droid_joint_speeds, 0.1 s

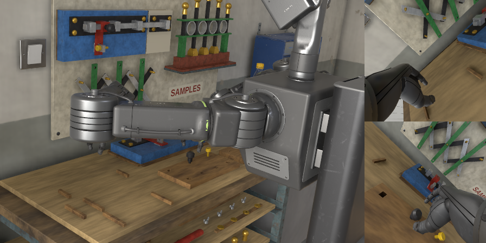R joints 91 48 -108 131 39 -76 94, 460 -128 92, 3 0 -100, 100 0 3, 33, tips 12 8 105, 13 71 105, 6 36 62, -8 34 55, -18 33 50. L joints 92 57 -99 114 54 -65 67, 543 210 137, 1 -1 -100, -100 0 -1, 16, tips 13 -19 105, 13 -60 106, 5 -36 62, -8 -33 56, -18 -33 50. Torso joints 706. Base. Camera -435 1039 636, 60 -74 -30, -76 -65 9

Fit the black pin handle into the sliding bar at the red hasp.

[0.13, -0.03, -0.13, 0.01, 0.02, 0.05, 0.07, 0.59, 0.000, 0.000, 0.000, 0.000, 0.000, 0.000, 0.000, 0.000, 0.000, 0.000, 0.000, 0.000, 0.000, 0.000, 0.000, 0.02, 0.00, -0.02, -0.01, 0.01, 0.01, 0.00, 0.80, 0.000, 0.000, 0.000, 0.000, 0.000, 0.000, 0.000, 0.000, 0.000, 0.000, 0.000, 0.000, 0.000, 0.000, 0.000, -0.003, 0.000, 0.000, 0.00]
